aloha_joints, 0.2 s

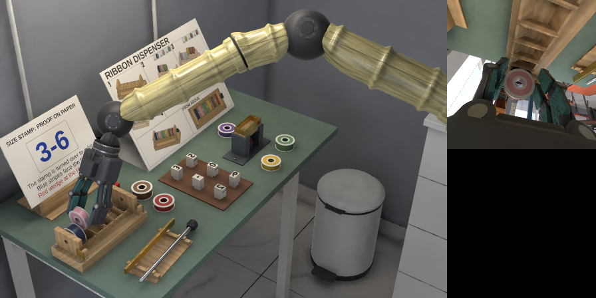R joints 112 26 35 59 -18 -44 -57, 1041 -246 94, 32 43 -84, -80 59 0, 55. Torso joints 562. Camera 754 986 1153, -2 -81 -58, -100 3 0
[1.955, 0.451, 0.612, 1.038, -0.306, -0.768, -0.989, 0.49, 0.562]

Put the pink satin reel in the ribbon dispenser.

[1.934, 0.453, 0.616, 1.037, -0.305, -0.751, -1.000, 0.40, 0.562]
